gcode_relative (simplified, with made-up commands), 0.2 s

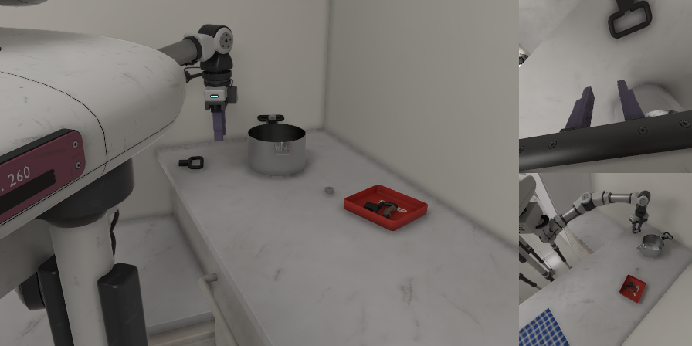R 881 59 109, 0 -3 -100, 96 28 -1, 35. Base. Camera -207 -430 518, 86 31 -40, 34 -94 0

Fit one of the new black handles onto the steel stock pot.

G91 G1 X8.7 Y44.8 Z-9.9 A0.2 B-0.1 C2.8 S35.2
